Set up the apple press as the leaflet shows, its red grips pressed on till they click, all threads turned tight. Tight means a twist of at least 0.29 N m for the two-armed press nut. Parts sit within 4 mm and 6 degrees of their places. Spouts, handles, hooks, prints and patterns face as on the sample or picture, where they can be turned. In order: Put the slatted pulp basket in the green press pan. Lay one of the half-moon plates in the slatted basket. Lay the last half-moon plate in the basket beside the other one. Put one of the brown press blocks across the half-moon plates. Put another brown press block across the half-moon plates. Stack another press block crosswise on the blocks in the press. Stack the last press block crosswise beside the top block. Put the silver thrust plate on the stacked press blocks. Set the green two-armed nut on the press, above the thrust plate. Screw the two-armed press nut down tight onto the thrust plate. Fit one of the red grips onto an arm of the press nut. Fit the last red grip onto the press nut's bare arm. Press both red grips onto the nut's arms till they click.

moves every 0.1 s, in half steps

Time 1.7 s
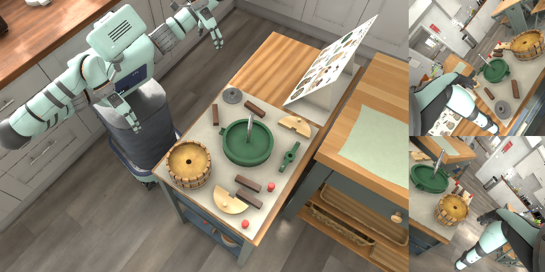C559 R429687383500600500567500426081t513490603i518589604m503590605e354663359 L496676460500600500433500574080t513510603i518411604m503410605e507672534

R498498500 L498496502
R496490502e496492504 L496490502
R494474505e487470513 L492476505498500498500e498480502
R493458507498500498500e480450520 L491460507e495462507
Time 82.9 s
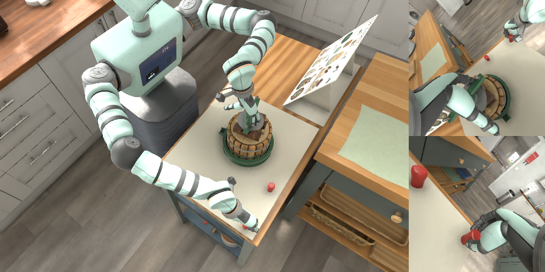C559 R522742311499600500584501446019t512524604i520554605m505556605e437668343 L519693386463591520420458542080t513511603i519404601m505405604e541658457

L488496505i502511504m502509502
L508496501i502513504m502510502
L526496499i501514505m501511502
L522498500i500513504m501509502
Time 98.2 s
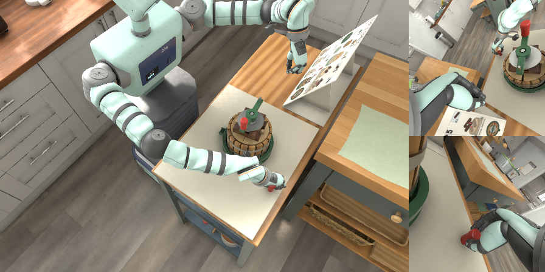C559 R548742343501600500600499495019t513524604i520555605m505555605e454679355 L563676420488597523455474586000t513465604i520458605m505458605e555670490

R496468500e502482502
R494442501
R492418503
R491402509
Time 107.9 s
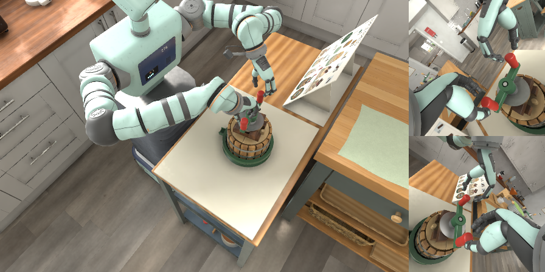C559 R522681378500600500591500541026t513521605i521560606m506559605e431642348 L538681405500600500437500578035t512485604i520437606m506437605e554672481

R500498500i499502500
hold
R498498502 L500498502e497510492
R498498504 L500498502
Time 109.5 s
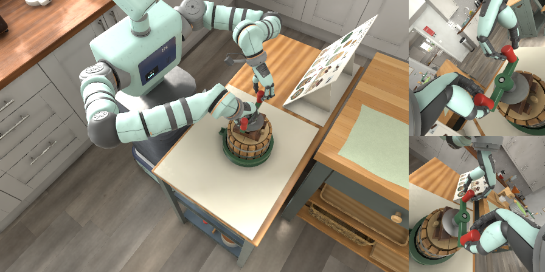C559 R523687378500600500591500541021t513520605i520553606m506554605e431644347 L539688404500600500437500578022t512481604i520447606m506447605e554678482

Rt500504499i500498499m500499499 Lm500505500
Ri500500499 Lt500497500i500502500m500501500
Li500503500
R496494502i499498499 L496494502
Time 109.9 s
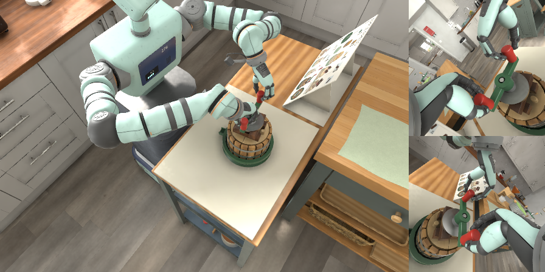C559 R523688378500600500591500541021t513521604i521554605m506555605e431644347 L539688404500600500437500578021t512480605i520447606m506447606e554678482

R498490502t500502500 L496490502m500501499
R498488502 L496488502
R496486502 L496488502
L496490502t501498499
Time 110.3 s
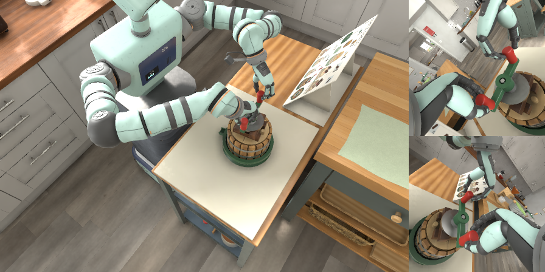C559 R523686378500600500591500541021t513520605i520553605m506555605e431643347 L539686404500600500437500578021t512480605i521446606m506446606e554676482

R496494500
Ri500498500
hold
Lt500499500
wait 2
R496498500
hold
Rt499502499i500499499
hold
Ri499498499
Rt500501500i500499500m500499500 Lt500499500i500502500m500501500
Rt500500501i500500501m500499500 Lt501500500i500499500m500501500
Rt500499500i500501500m500501500 Lt500501500m500499500
Rt500498500i500502500m500502500 Lt500502500i500498500m500498500
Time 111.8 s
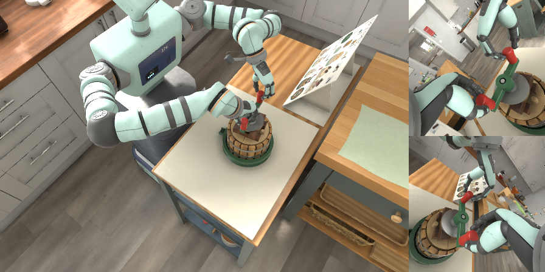C559 R523686377500600500591500541022t513521605i520555606m506555605e431643347 L539686404500600500437500578022t513480604i521445606m506445606e554676482

Rt500497500i500502500m500503500 L498496500t500503500i500498500m500497500
Rt500496500i500503500m500503500 Lt500504500i500497500m500497500
Rt500495500i500508500m500506500 Lt500505500i500491499m500492499
Rt500497500 Lt500503500i499493499
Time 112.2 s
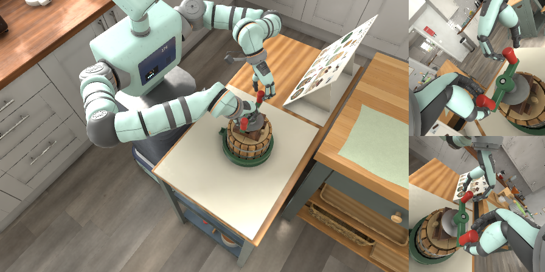C559 R522686377500600500591500541031t513516604i520560606m506560605e431643347 L539686404500600500437500578032t513485604i521439606m506440605e554676482

Lt500501500
Ri500501500
hold
R498496502
R498492502 L498490502
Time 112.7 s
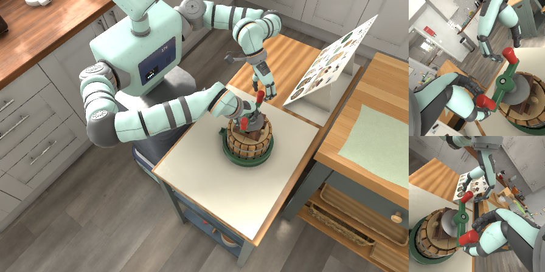C559 R523686377500600500591500541035t513515604i520563606m506563605e431643347 L539686404500600500437500578036t513485604i520437605m506436605e554676482

R496484502 L498484502
R496474502 L496474502e497492490
R498464502 L496464502
R488454497t500495500i500505500m500506500 L491454511t500506500i500494500m500494500
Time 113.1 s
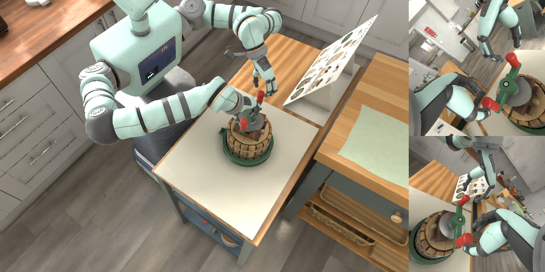C559 R522681378500600500591500541035t513515604i520563606m506563605e431641348 L539681404500600500437500578036t513485604i520437605m506436605e554673481

R471442489t500489500i500511500m500511500 L479446528t500511500i500488500m500488500
R448438481t500488500i500512500m499512500 L462442546t500511500
R429442473 L449442557
R433456472 L451452551e495446529
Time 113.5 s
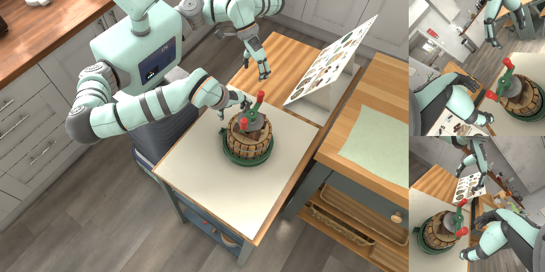C559 R512669373501600500591499541057t513504605i521574606m505574605e421637347 L532669413500600499437501578058t512495604i520425605m506425605e554659487

R454474482m500501500 L467472533e495472513
R479488490 L488486517
R496496496
hold
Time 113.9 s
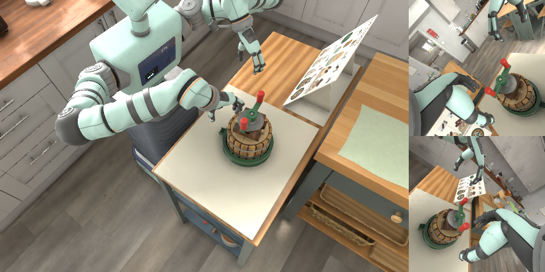C559 R506666370500600500591499541060t513503604i521575606m505575605e416637346 L528666418500600500437500578059t513497604i520425605m506425605e553654490

hold
hold
L494496503
hold
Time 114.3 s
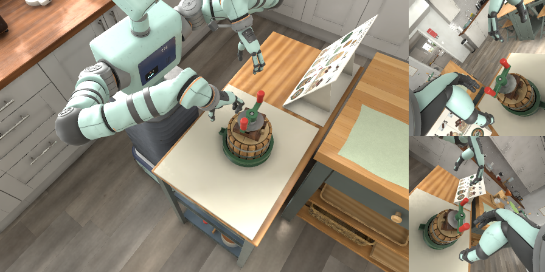C559 R506665371500600500591500541060t513503604i521575606m505575605e415637346 L528665418500600500437500578059t513497604i520425605m506425605e553654490

hold
hold
hold
hold
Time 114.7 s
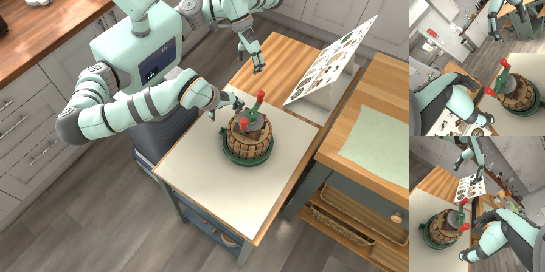C559 R506666370500600500591500541060t513503604i521575606m505575605e416637346 L528666418500600500437500578059t513497604i520425605m506425605e553654490

hold
hold
hold
hold
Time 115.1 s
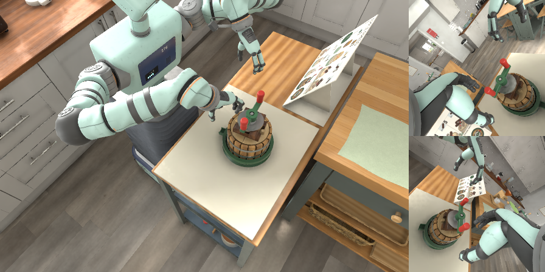C559 R506666370500600500591500541060t513503604i521575606m505575605e416637346 L528666418500600500437500578059t513497604i520425605m506425605e553654490

hold
hold
hold
hold
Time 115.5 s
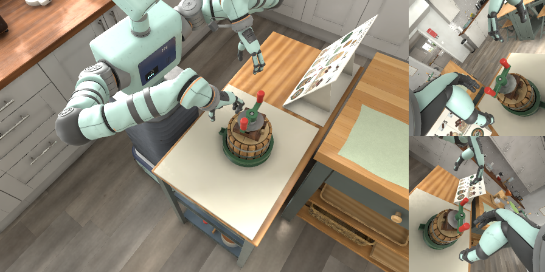C559 R506666370500600500591500541060t513503604i521575606m505575605e416637346 L528666418500600500437500578059t513497604i520425605m506425605e553654490

done
